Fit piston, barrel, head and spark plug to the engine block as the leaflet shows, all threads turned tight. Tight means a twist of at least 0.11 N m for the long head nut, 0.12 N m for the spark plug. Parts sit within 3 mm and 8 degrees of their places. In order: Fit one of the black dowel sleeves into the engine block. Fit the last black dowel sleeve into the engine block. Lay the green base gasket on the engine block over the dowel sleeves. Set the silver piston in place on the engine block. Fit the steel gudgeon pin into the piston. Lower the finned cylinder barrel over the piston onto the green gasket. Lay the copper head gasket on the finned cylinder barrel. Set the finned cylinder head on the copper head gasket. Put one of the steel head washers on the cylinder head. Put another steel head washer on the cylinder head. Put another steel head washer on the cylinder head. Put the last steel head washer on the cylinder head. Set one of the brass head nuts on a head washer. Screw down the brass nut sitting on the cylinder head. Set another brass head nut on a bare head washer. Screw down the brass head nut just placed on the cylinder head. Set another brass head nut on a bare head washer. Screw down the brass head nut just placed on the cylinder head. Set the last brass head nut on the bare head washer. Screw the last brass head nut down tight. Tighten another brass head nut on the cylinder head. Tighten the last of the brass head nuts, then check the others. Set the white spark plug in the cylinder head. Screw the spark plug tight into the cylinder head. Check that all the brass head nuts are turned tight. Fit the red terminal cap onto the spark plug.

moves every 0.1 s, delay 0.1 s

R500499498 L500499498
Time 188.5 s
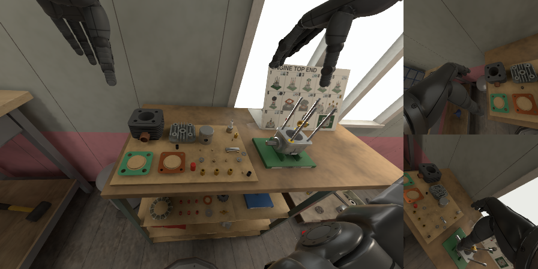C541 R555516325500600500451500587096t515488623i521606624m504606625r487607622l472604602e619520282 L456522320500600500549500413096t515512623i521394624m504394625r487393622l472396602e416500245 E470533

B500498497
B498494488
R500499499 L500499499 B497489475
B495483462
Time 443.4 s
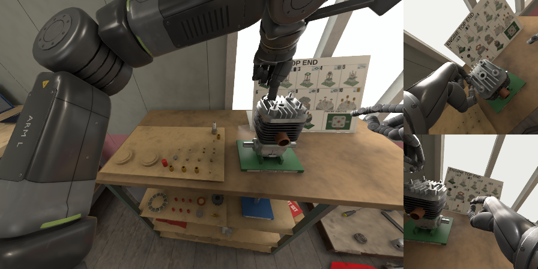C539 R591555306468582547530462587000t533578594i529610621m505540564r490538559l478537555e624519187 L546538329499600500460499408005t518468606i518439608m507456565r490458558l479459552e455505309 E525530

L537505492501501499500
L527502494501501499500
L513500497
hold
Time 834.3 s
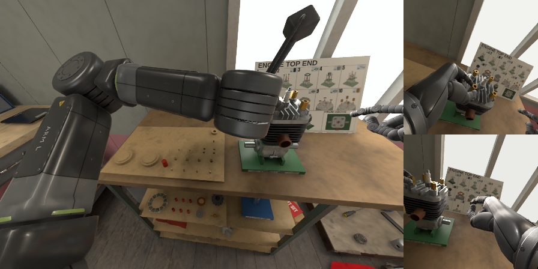C539 R592555306468582547530462587000t533578594i529610621m505540564r490538559l478537555e624519187 L545540325580553530535500406004t515467624i516440626m507456574r490460566l478461559e444518317 E525530

Lt501493498i502510497m500500499r500500499
Lt501485495i503518493m500500497r500500497l501500498
Lt502480492i504523490
Lm500500497r500500497l501499497
Lt502480493m500500497r500500497
Lt502481493i502523490m500500497l500500498
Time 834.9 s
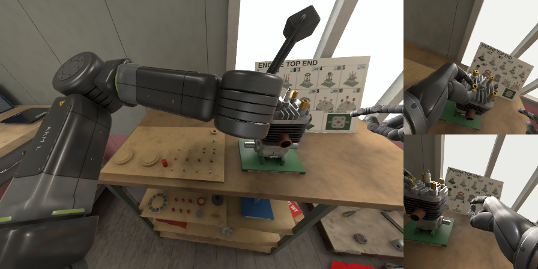C539 R592555306468582547530462587000t533578594i529610621m505540564r490538559l478537555e624519187 L545541325580553530535500406001t516465624i518442626m507456571r490460563l479460557e444518317 E525530

Lm500500497r500500497l500500498
hold
L498499499500502500500i504522491m500500497r500499497l500499498
L498499500500506500500e488502500
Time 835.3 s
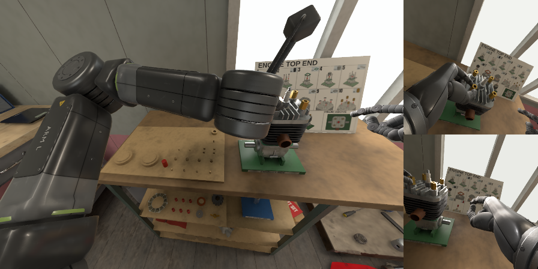C539 R591555306468582547530462587000t533578594i529610621m505540564r490538559l478537555e624519187 L545540325580553530535500406001t515465624i516442626m507456567r490460559l479460554e444518317 E525530

L498499501500512500500m500500497r500499498l500499498
L498498502500517500500
L498498503500519500500
L498499503500519500500i502523490m500499499r500499499l500500499
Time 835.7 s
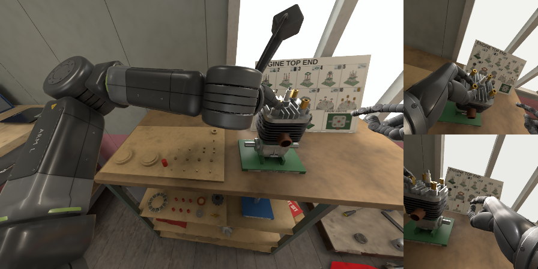C539 R591555305468582547530462587000t533578594i529610621m505540564r490538559l478537555e624519187 L545540325583553515518500402001t516465624i518442626m507456564r490459557l478459552e434522318 E525530

L499499502500517500500e475511499
L499498501500513500500
L499498500501508499500i503522491r499499499
hold
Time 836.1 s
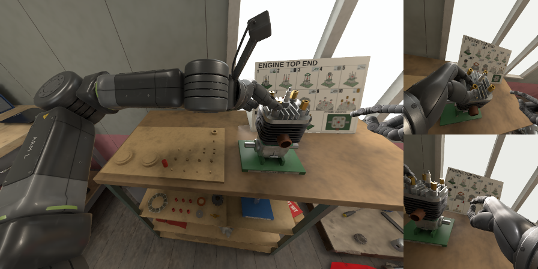C539 R592555306468582547530462587000t533578594i529610621m505540564r490538559l478537555e624519187 L545541326585553498498500400002t516466624i517442626m507455563r490458556l478459551e428526318 E525530

L499499499500501500500
hold
hold
L499499499500505500500
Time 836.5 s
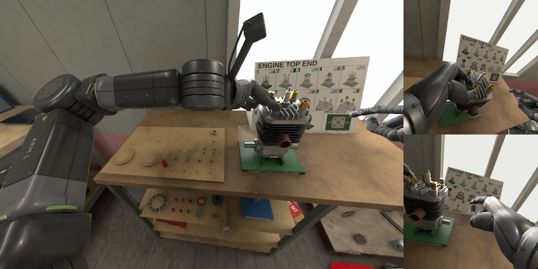C539 R592556306468582547530462587000t533578594i529610621m505540564r490538559l478537555e624519187 L545541326585553496495500400002t516466624i516443626m507455563r490457556l478459551e427527318 E525530

L499499500500509500500
L499499501500514500500
L499499502500516500500
L500499502500515500500
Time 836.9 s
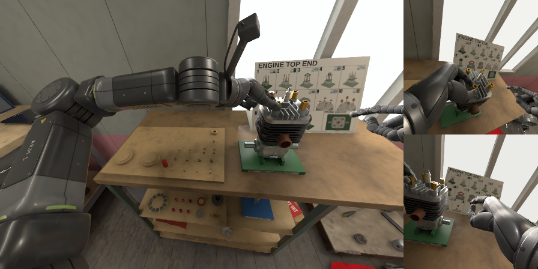C539 R592555306468582547530462587000t533578594i529610621m505540564r490538559l478537555e624519187 L545541327583553485482500402002t516466624i516443626m507455563r490457556l478459551e422530317 E525530

L501499501500511500500
L502499499500506500500
L501499498
hold
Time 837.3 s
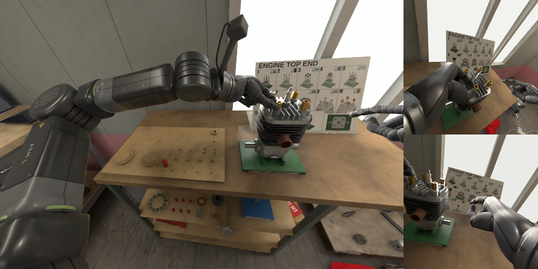C539 R592555306468582547530462587000t533578594i529610621m505540564r490538559l478537555e625519187 L545540327581553474469500405000t514463623i516444625m507455563r490457556l478459551e421531317 E525530

hold
L500499499t502491497i502511496
L498499500t500501500i500501500
Li500499500
Lt500502500i500498500
